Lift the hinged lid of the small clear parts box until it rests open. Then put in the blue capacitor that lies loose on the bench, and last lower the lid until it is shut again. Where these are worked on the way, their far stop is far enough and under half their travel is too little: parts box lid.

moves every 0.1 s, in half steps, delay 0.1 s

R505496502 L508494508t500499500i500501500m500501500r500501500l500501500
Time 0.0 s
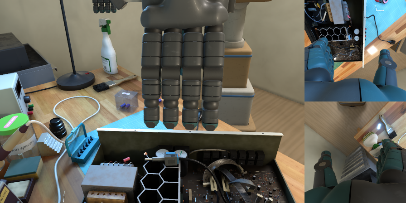C530 R447533556500600500486500401156t500404681i543593684m514593684r486593684l457593684e522493585 L515545342502600501515499599157t500597680i543407683m514407683r486407683l457407683e572468402

L506494511498494499500t500494500i500506500m500506500r500506500l500506500
L503496523499486497500t500488500i500512500m500512500r500512500l500512500
L497496536500474496500t500488500i500512500m500512500r500512500l500512500
L493496551500460491500t500489500i500511500m500511500r500511500l500511500
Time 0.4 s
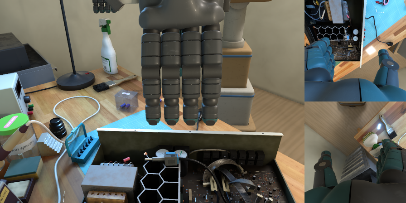C530 R447533556500600500486500401156t500404681i543593684m514593684r486593684l457593684e522493585 L514545345503600501507499600149t500590681i543415684m514415684r486415684l457415684e572467402

R505498504 L491498560500454491500t500490499i500511500m500511500r500511500l500511500
L489498561498452490500t500490499i500511500m500511500r500511500l500511500
L489500561497452492500t500490500i500511500m500511500r500511500l500511500
L486502562497452492500t500489500i500511500m500511500r500511500l500511500
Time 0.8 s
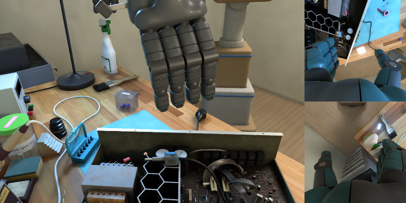C530 R447533556500600500486500401156t500404681i543593684m514593684r486593684l457593684e522493585 L510546357511599501471502596124t500578681i543428684m514428684r486428684l457428684e573467402

L487504560494452493500t500489500i500511500m500511500r500511500l500511500
L486506562492452494500t500489500i500511500m500511500r500511500l500511500
R505496502 L486508562491452496500t500490500i500511500m500511500r500511500l500511500
L483510563491452496500t500489500i500511500m500511500r500511500l500511500
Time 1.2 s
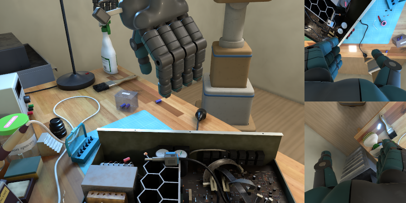C530 R447533556500600500486500401156t500404681i543593684m514593684r486593684l457593684e522493585 L505548370516599500439510578101t500567681i543440684m514440684r486440684l457440684e572470402

L481512562490452498500t500489500i500511500m500511500r500511500l500511500
L481512562489454500500t500489500i500512500m500512500r500512500l500512500
L482514560488454501500t500489500i500512500m500512500r500512500l500512500
L481514562488452503500t500489500i500512500m500512500r500512500l500512500
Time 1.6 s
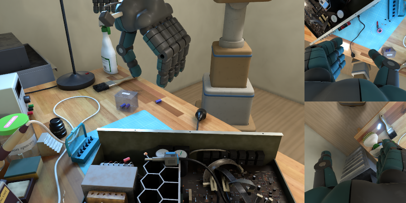C530 R447533556500600500486500401156t500404681i543593684m514593684r486593684l457593684e522493585 L500552383518598497415517550077t500556681i543453684m514453684r486453684l457453684e570476403

L481516562489452504500t500489500i500506500m500506500r500506500l500506500
L481516562489452506500t500488500i500505500m500505500r500505500l500505500
L480518559489452506500t500497499
L480518561489452506500t500489498i500507499m500507499r500507499l500507499
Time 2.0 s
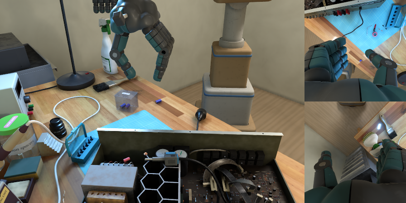C530 R447533556500600500486500401156t500404681i543593684m514593684r486593684l457593684e522493585 L495557396516598494402517514058t500545681i543462684m514462684r486462684l457462684e568484405

L480520561490454509500t500496500i500501500m500501500r500501500l500501500
L480520559491454511500t500493499i500503499m500503499r500503499l500503499
L481520557491452511500t500498500i500498500m500498500r500498500l500498500
L481520557491454511500
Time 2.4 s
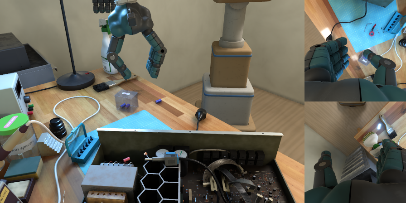C530 R447533556500600500486500401156t500404681i543593684m514593684r486593684l457593684e522493585 L489562409512599491403510477049t500540680i543465683m514465683r486465683l457465683e565495409

L481522557492454514500
L481522557494454515500
L482520555495454515500
L482518555495454515500
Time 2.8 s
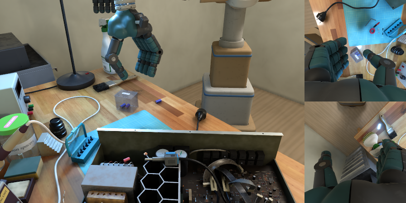C530 R447533556500600500486500401156t500404681i543593684m514593684r486593684l457593684e522493584 L484568421506599488417498444050t500539680i543464683m514464683r486464683l457464683e563507416

L483520554497454516500
L484520552499454517500
L485518548499458517500
L488516543500464515500
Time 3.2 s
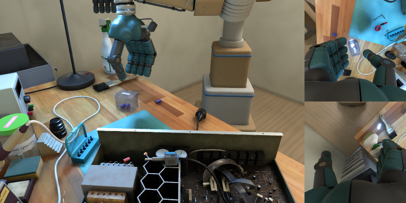C530 R447533556500600500486500401156t500404681i543593684m514593684r486593684l457593684e522493584 L479573433498599486443487419050t500539680i543464683m514464683r486464683l457464683e561517423

L492510534500472511500
L495506522499480506500
L499502513500490504500
hold
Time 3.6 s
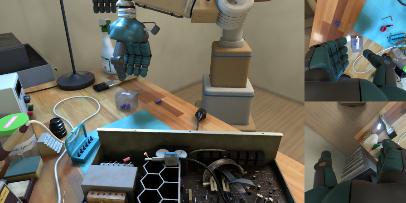C530 R447533556500600500486500401156t500404681i543593684m514593684r486593684l457593684e522493584 L477576439494599485461483409050t500539680i543464683m514464683r486464683l457464683e561524430

hold
hold
hold
hold
L504492502
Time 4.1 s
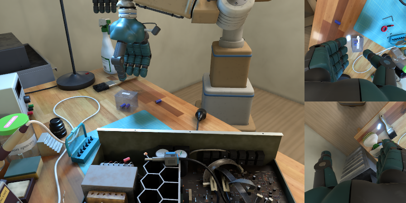C530 R447533556500600500486500401156t500404681i543593684m514593684r486593684l457593684e522493584 L477577439493599485461483409050t500539680i543464683m514464683r486464683l457464683e561524430

hold
L504494502
hold
hold
L501512498
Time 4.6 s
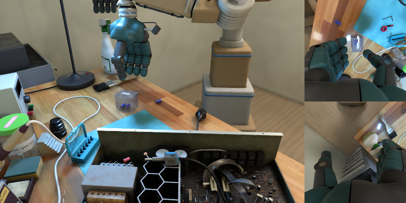C530 R447533556500600500486500401156t500404681i543593684m514593684r486593684l457593684e522493584 L477576439493599485461483409050t500539680i543464683m514464683r486464683l457464683e561524430

L498528495
L497540492
L498542490500498500500
L500536491
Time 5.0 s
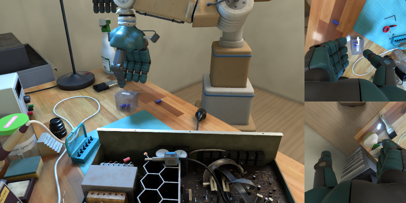C530 R447533556500600500486500401156t500404681i543593684m514593684r486593684l457593684e522493584 L476584438494599485461484409050t500539680i543464683m514464683r486464683l457464683e562527432

L500526496
L499516493
L498508490
L499500493
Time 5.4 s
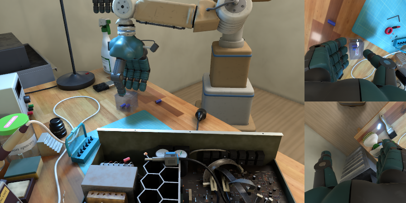C530 R447533556500600500486500401156t500404681i543593684m514593684r486593684l457593684e522493584 L476590435494599485462484409050t500539680i543464683m514464683r486464683l457464683e562529434

L501496498
L504496506
R505496502 L507496510
L506500507
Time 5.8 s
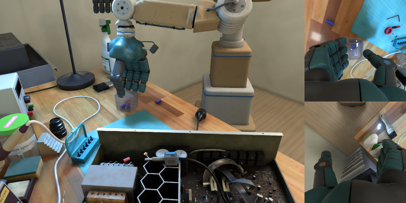C530 R447533556500600500486500401156t500404681i543593684m514593684r486593684l457593684e522493584 L475590435494599485462484409050t500539680i543464683m514464683r486464683l457464683e562529434

L503504503
L502506501
L504508502
L508516506
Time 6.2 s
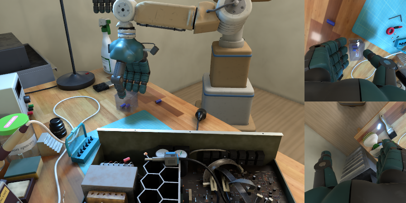C530 R447533556500600500486500401156t500404681i543593684m514593684r486593684l457593684e522493584 L476592436494599485462484409050t500539680i543464683m514464683r486464683l457464683e562530435

L514526508
L516532509t500500501
L516538507t500498501
hold
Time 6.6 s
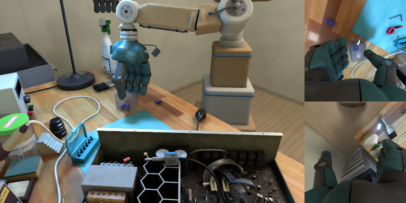C530 R448533556500600500486500401156t500404681i543593684m514593684r486593684l457593684e522493584 L476594437491598482462480410053t500543679i543464683m514464683r486464683l457464683e564532437

L515536505t500495501
Lt500494502
hold
Lt500500502i500503500m500503500r500503500l500503500
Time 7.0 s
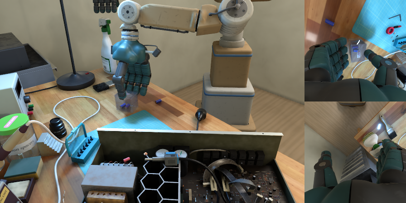C530 R448533556500600500486500401156t500404681i543593684m514593684r486593684l457593684e522492584 L476594437490597480462477410053t500543680i543464683m514464683r486464683l457464683e564533438

Lt500501501i500505500m500505500r500505500l500505500
hold
Li500505500m500505500r500505500l500505500
Lt500501501i500505500m500505500r500505500l500505500
Li500499500m500499500r500499500l500499500
